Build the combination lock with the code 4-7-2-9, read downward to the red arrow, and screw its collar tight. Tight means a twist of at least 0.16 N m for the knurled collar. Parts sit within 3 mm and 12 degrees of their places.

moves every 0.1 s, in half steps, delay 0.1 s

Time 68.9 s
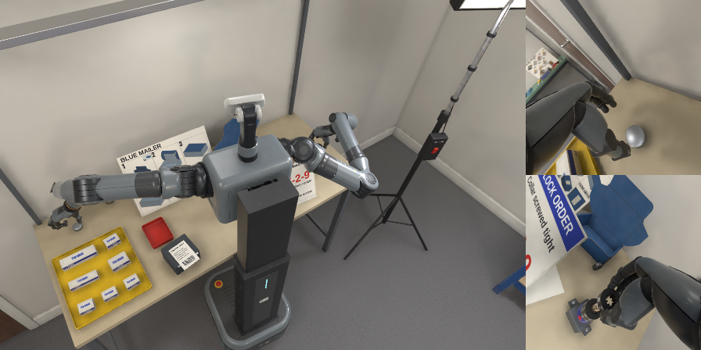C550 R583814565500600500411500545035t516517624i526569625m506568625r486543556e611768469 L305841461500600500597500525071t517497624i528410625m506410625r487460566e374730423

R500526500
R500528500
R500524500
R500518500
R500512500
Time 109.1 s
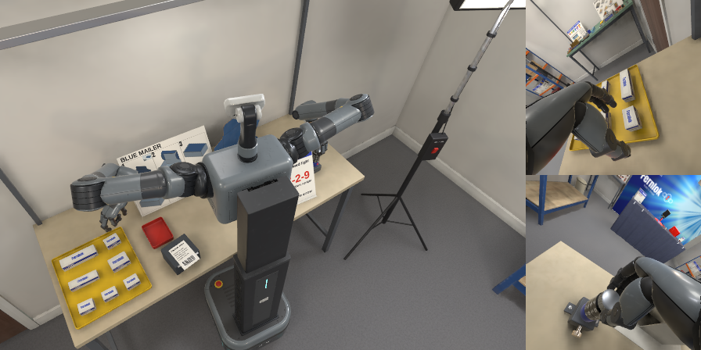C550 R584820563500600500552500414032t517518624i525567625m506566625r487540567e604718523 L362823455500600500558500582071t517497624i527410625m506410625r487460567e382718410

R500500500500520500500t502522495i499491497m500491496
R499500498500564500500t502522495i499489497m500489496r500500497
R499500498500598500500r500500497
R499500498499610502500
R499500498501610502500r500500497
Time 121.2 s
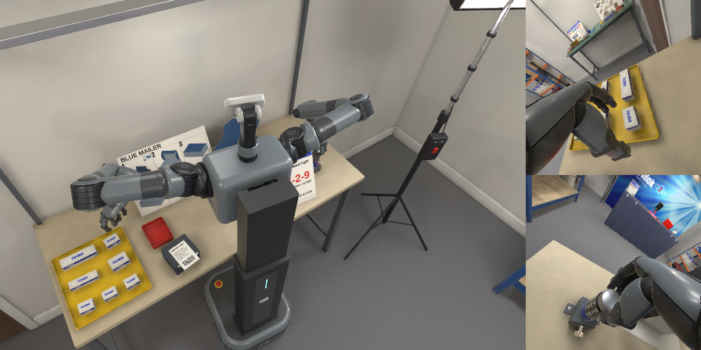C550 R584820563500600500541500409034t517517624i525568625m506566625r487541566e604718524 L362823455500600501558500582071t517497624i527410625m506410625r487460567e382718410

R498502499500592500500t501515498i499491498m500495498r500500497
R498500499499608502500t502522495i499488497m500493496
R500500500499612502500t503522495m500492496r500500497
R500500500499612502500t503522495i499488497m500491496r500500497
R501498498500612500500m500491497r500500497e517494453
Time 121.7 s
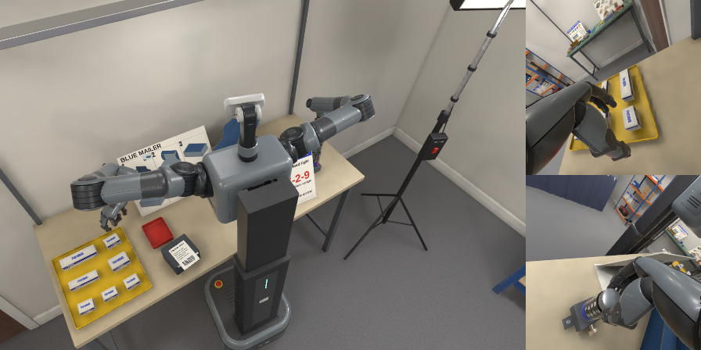C550 R583820563500600500451500413029t515520623i525566625m506565624r487541563e605717520 L362823456500600500558500582071t517497624i527410625m506410625r487460567e382718410

R501498498502612501500t504521496r500500497
R501500498501612502500r500500497
R501500498501612502500e518492422
R501500498499612502500r500501497
R501500498501612502500
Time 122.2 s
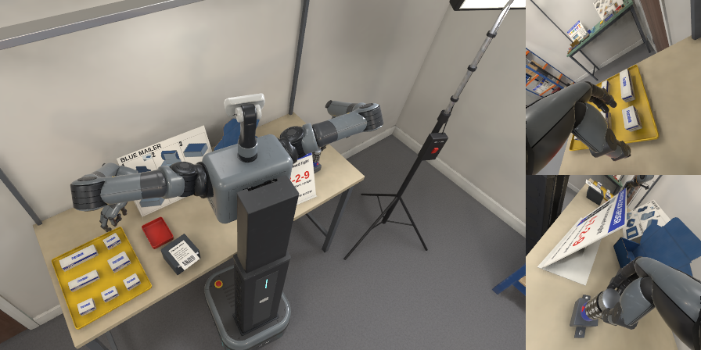C550 R583820564500600500400500497029t515519624i525566625m506564624r487541559e610715502 L362823456500600500558500582071t517497624i527410625m506410625r487460567e382718410

R503500497502612501500
R503498497500612500500t505522495r500501499
R501498496501598502500
R499498496501556502500
R499498496500520500500
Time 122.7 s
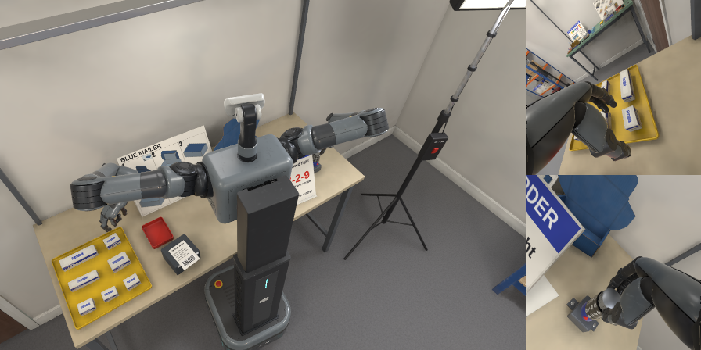C550 R583820565500600500432500574029t515520624i525567625m506565625r486542557e607706490 L362824456500600500558500582071t517497624i527410625m506410625r487460567e382718410

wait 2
Rt503514498i499491498m500493498
Rt501503500i500498500m500498500
Rt500499500i500501500m500501500
Rt500499500i500501500m500501500
Rt500498499i500502499m500502499
Rt500498500i500502500m500502500
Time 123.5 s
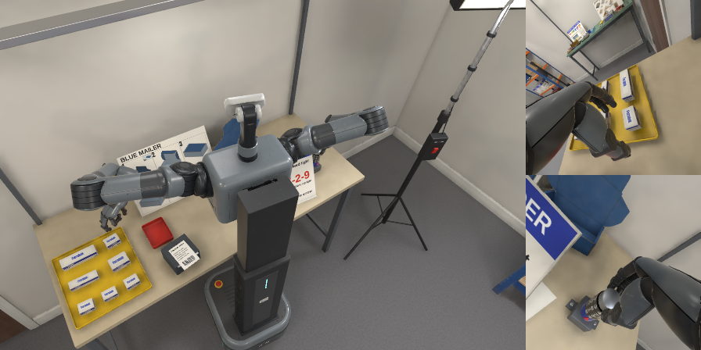C550 R583820564500600500434500575034t515518624i525569626m506567625r486542557e607705490 L362823456500600500558500582071t517497624i527410625m506410625r487460567e382718410

Rt501494500i501509499m500509499r500499502
Rt501496500m500511499r500499505
Rt501499500i501506499r500498506
Rt501502500i500501500m500503500r500498506
R500500500500486500500m500499500r500499505
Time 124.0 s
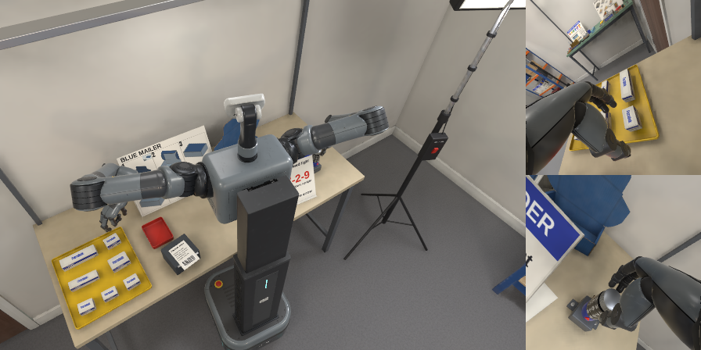C550 R583820564500600500434500575048t516514623i526578624m506579624r487541562e607705490 L362823455500600500558500582071t517497624i527410625m506410625r487460567e382718410

R500502500500446500500t500502500r500500504
R501502498500408500500t500501500
R501500498500390500500e514540554
R501500498498386499500
R498500499498386499500
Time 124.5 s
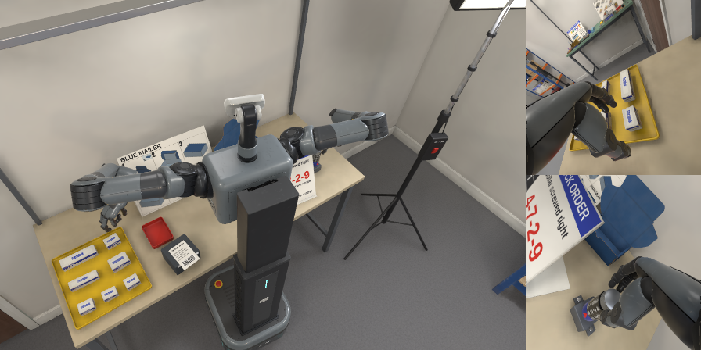C550 R583820563500600501401500517045t517516624i526577625m506577624r487540567e610715499 L362823455500600501558500582071t517497624i527410625m506410625r487460567e382718410

R498500499498388499500
R498500499499388498500
R501500498499388498500
R502500499499388498500
R502500501499388498500t500501500
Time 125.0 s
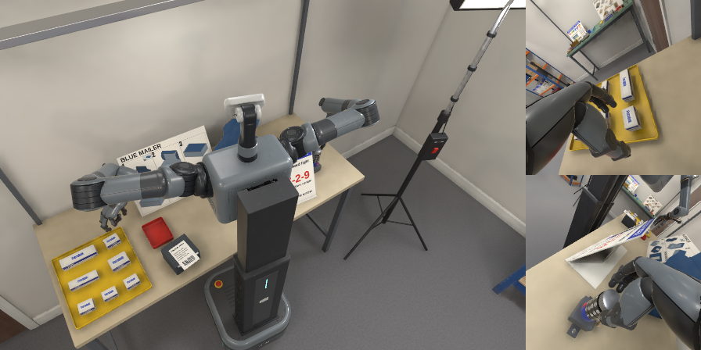C550 R583820563500600501435500424045t517516624i526577625m506577624r487540567e606717518 L362823455500600500558500582071t517497624i527410625m506410625r487460567e382718410

R500500500499386498500
R500500500501386498500
R500500500501388498500
R501500498499402498500
R500500500499442498500
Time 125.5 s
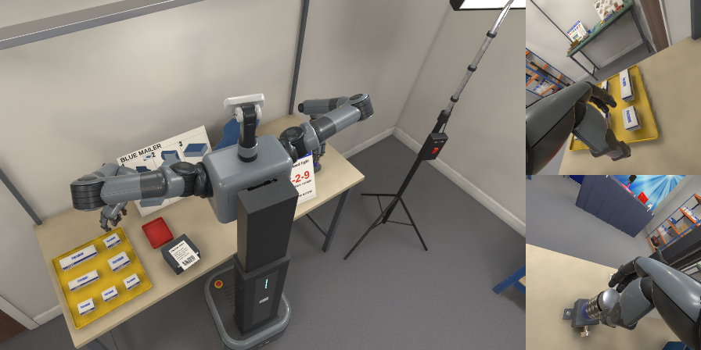C550 R584820563500600500532500405044t517517624i526577625m506577624r487540567e604718524 L362824455500600500558500582071t517497624i527410625m506410625r487460567e382718410

R500502500500480500500
hold
hold
Rt500504500i500496500m500497500
Rt500505500i499495500m500495500
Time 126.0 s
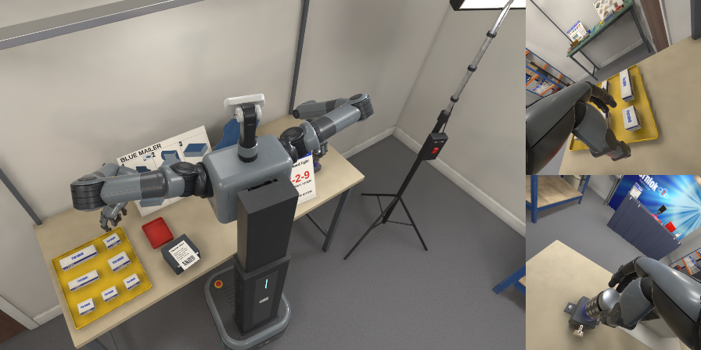C550 R584820563500600500547500412044t517517624i526577625m506577624r487540567e604718524 L362823455500600500558500582071t517497624i527410625m506410625r487460567e382718410

Rt500501500i499495500
Rt500499500i499495500m500496500
Ri499494500m500496500
Ri499494500m500496500
Ri499494500m500496500
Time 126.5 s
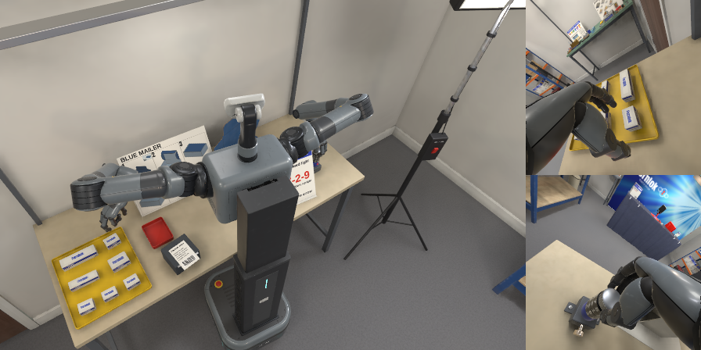C550 R584820563500600500547500412036t517517624i525569625m506570624r487540567e604718524 L362823455500600500558500582071t517497624i527410625m506410625r487460567e382718410

Ri500500499m500496501
R498500501500514500500m500496500
R498500499500554500500m500495500
R498500499500590500500t500503500i500499500m500499499
R498500499500606500500t500511498i500495499m500496498r500500499
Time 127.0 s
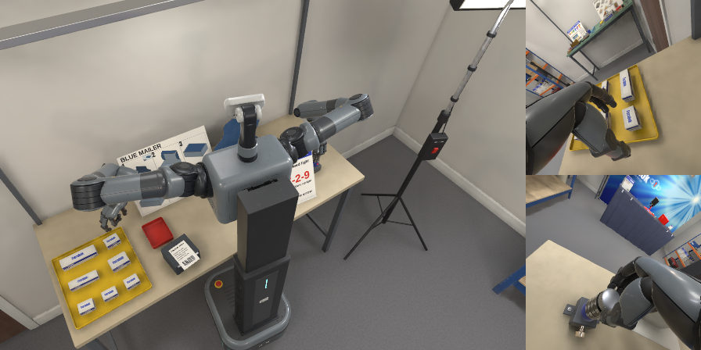C550 R584820563500600500522500403035t517516624i525568624m506566625r487540567e604718524 L362823455500600500558500582071t517497624i527410625m506410625r487460567e382718410

R498500501499610502500t501519497i499491499m500493497r500500497
R500500500501610502500t502522495i499490497m500490496
R500498500501610502500t503520496r500500497e519496453
R500498500499610502500t503520496i499489497m500489496r500500497
R500498500499610502500r500500497
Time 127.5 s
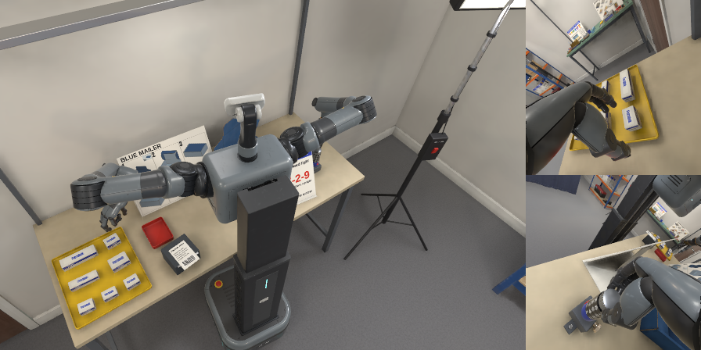C550 R583821564500600500429500429031t516519623i525567624m506566624r487540563e607717515 L362823455500600500558500582071t517497624i527410625m506410625r487460567e381718410

R501498498502610501500r500500497
R501498498502610501500
R501498498502610501500r500501497
R502498499500610500500
R502498499502610501500
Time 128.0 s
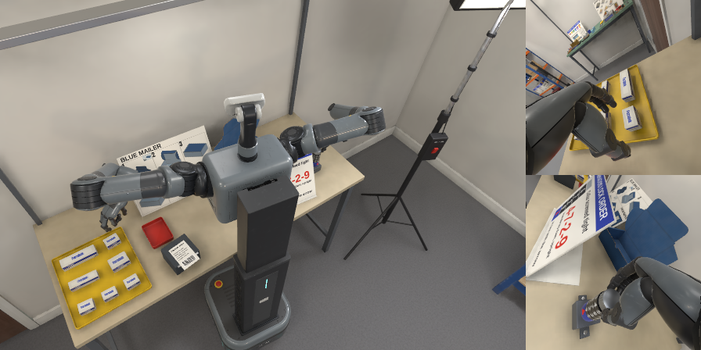C550 R583821564500600500403500523031t516519623i525567624m506566624r487541559e610713495 L362823455500600500558500582071t517497624i527410625m506410625r487460567e381718410

R502498499502596501500r500501498
R501496496502556501500
hold
R499498496500502500500
hold
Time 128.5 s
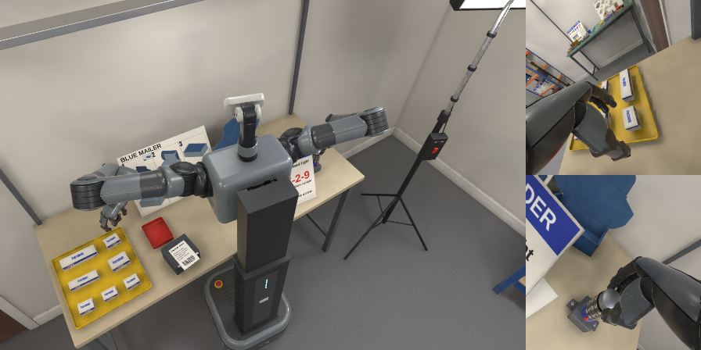C550 R583821565500600500430500571031t516520623i525567625m506566625r487542556e608707490 L362823456500600500558500582071t517497624i527410625m506410625r487460567e381718410

Rt502513498i499493499m500492498r500501500
Rt501503500i500498500m500498500r500501500
Rt500499500i500501500m500501500r500499500
Rt500499500r500499500
Rt500498499i500502499m500502499
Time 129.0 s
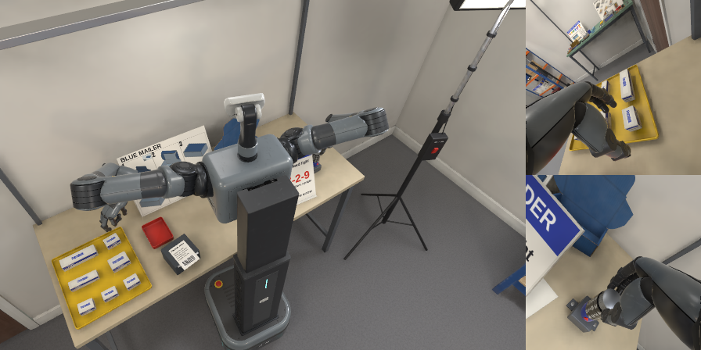C550 R583821564500600500430500571035t516518624i526569625m506568625r487542556e608707490 L362823456500600500558500582071t517497624i527410625m506410625r487460567e381718410

R501500498500500500500t500498500i500502500
R501500498t500495500i501508500m500508499r500499503
Rt501497500i501507500m500509499r500499505
Rt501500500r500498506
Rt501502500i500501500m500502500r500499506
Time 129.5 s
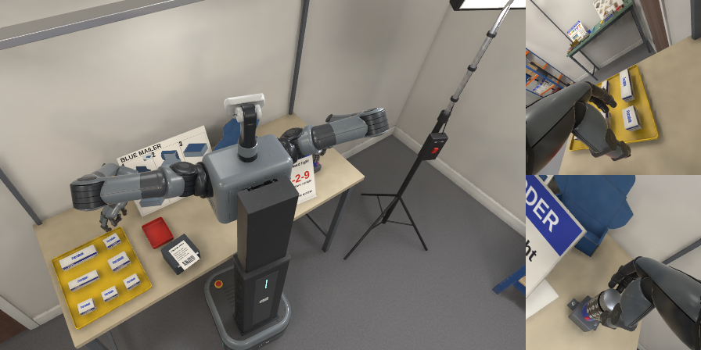C550 R583821564500600500430500571047t516514623i526577625m506578624r487540561e608707490 L362823455500600500558500582071t517497624i527410625m506410625r487460567e381718410

R500500500500486500500r500500505
R500500500500448500500
R500500500500412500500t500501500r500500502
R501500498498396499500r500500501
R501502498499392498500r500500501
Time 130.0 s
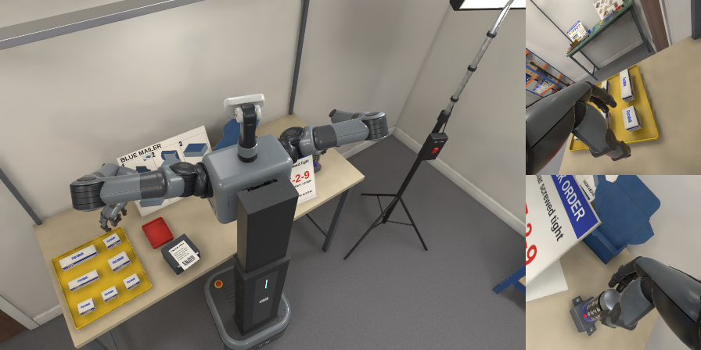C550 R583820563500600500403500524044t517516623i526577625m506577624r487540566e611715495 L362823455500600501558500582071t517497624i527410625m506410625r487460567e381718410

R500502500499392498500
R498500499498392499500
R499498498498392499500
R500498500500394500500
R502500501501394498500
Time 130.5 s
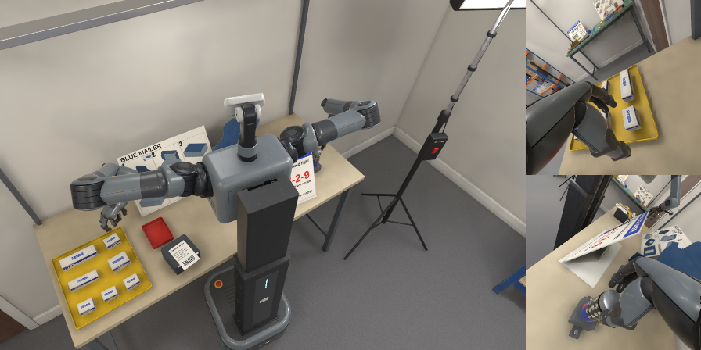C550 R583820563499600501426500432044t517516623i526577625m506577624r487540567e607717515 L362823455500600500558500582071t517497624i527410625m506410625r487460567e381718410

R502500501499392498500
R500500500499392498500
R500500500499392498500
R500500500501392498500
R500500500501406498500
